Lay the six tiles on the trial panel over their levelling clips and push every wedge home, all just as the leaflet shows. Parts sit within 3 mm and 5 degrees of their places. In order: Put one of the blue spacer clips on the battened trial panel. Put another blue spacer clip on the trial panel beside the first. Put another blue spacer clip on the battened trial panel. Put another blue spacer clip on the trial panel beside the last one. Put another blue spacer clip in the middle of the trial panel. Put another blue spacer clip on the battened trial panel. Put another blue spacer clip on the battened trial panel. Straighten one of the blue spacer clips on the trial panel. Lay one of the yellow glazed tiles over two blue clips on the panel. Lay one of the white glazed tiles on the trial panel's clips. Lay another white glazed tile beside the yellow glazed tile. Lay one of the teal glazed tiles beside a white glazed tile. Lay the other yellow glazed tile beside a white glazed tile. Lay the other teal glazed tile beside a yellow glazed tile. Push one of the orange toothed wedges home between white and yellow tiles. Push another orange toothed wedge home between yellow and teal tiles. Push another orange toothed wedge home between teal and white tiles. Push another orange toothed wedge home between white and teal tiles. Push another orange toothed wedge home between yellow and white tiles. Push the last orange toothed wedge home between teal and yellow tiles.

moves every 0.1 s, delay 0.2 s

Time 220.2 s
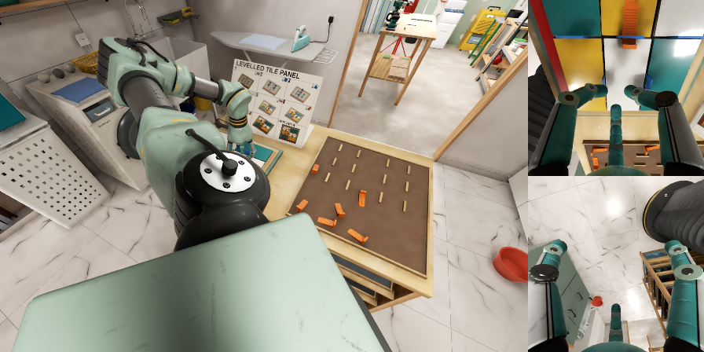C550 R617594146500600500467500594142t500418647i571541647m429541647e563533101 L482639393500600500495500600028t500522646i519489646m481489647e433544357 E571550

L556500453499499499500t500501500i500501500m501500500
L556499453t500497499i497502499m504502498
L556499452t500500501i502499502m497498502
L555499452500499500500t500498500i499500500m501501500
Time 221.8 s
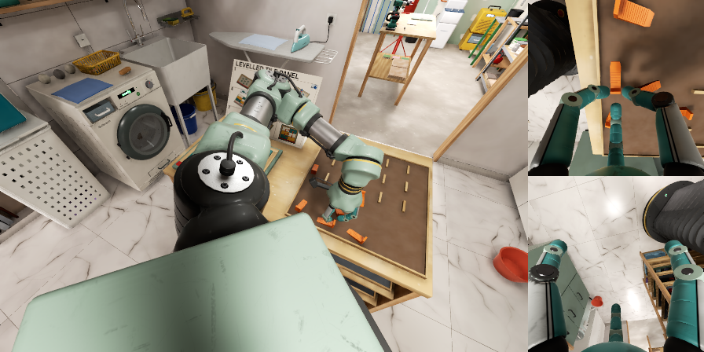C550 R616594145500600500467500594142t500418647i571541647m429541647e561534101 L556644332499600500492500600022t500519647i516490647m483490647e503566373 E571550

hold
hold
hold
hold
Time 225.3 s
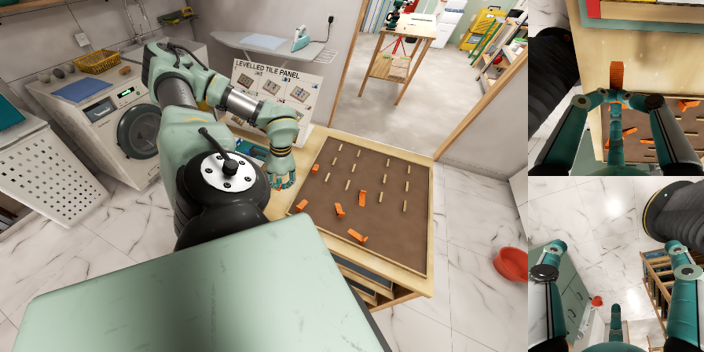C550 R617594145500600500467500594142t500418647i571541647m429541647e562534101 L511636358504600497491503600002t500509645i506498644m490494646e448549366 E571550

L437499536
L439499536500499498500
L441499534t499488493i483499492m519516485e474491475
L447499530499500499500e480496480
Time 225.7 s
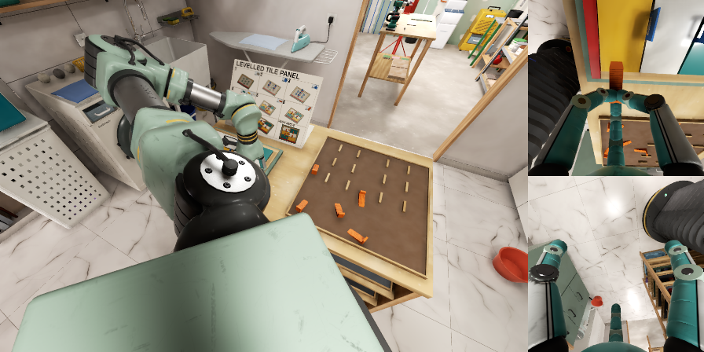C550 R617594146500600500467500594142t500418647i571541647m429541647e563534101 L488637371507600497491504600002t500508645i506498644m490494646e429542354 E571550

L456499525499500499500
L468501518
L479502511i484508489m521511487
L489501505
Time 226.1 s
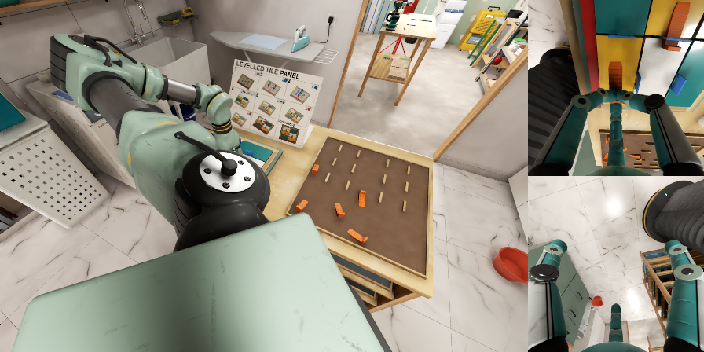C550 R617594146500600500467500594142t500418647i571541647m429541647e563534101 L470637382508600495490506599002t500508645i506498645m489494646e422540346 E571550

hold
hold
Li483506489m519513487
hold
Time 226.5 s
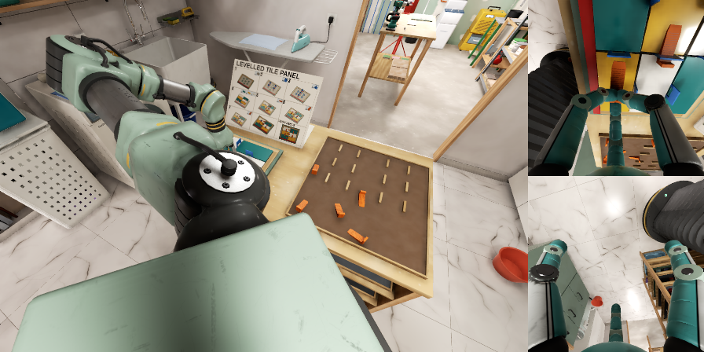C550 R617594145500600500467500594142t500418647i571541647m429541647e563534101 L466638384508600495490505599002t500509645i507499644m491493646e420540345 E571550

hold
hold
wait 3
Li482505489m518514487
L500499499
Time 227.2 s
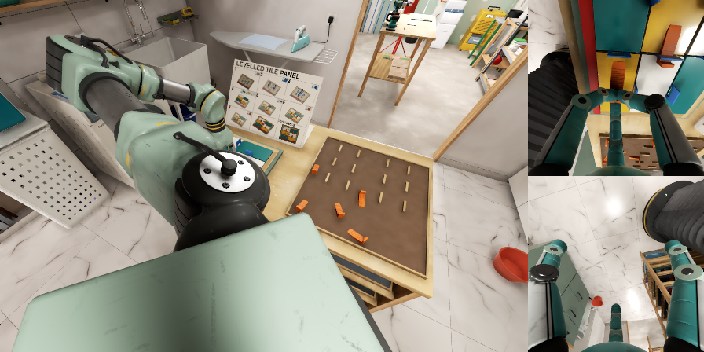C550 R617594146500600500467500594142t500418647i571541647m429541647e563534101 L466637384508600495490505599002t500509645i507499644m490494646e420540345 E571550

hold
hold
L500499499
hold
hold
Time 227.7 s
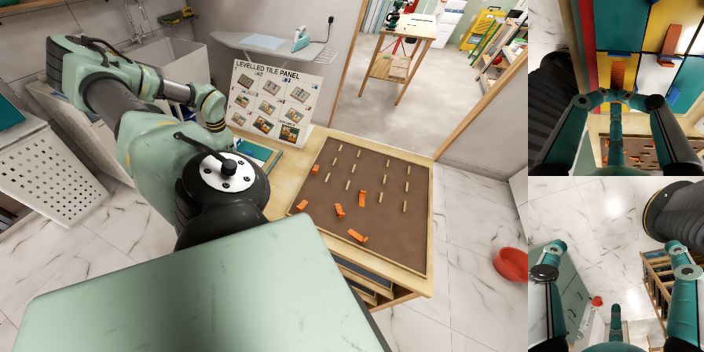C550 R617594146500600500467500594142t500418647i571541647m429541647e563534101 L467638384508600495490505599002t500509645i507499644m490494646e421540345 E571550

L500505500500499499500
L500511500499497498500
L500515500i482504489m518514487
L499515501
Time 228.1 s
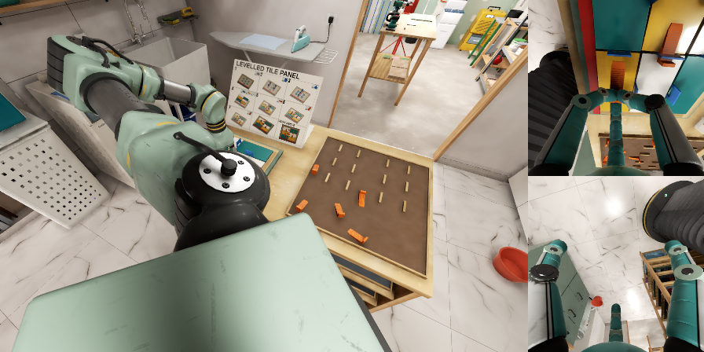C550 R617594146500600500467500594142t500418647i571541647m429541647e563534101 L467638384509600496490505599002t500509645i507499644m490494646e421540345 E571550

L499512500
L499509500
L499505500
L498503500
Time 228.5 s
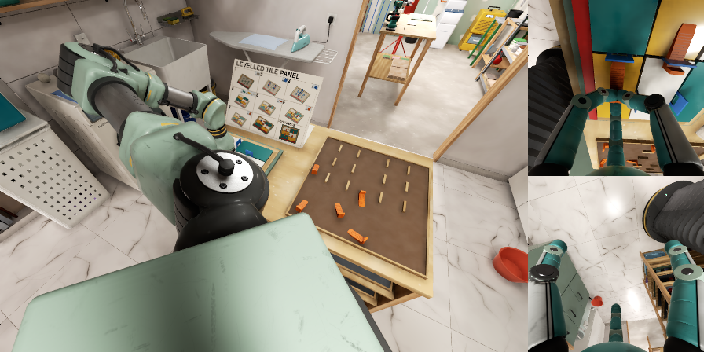C550 R617594145500600500467500594142t500418647i571541647m429541647e563534101 L467644384510599495488507599002t500509645i506499644m490494646e422543347 E571550

hold
L497499500
L495499501
L493499503i482503489m518515486
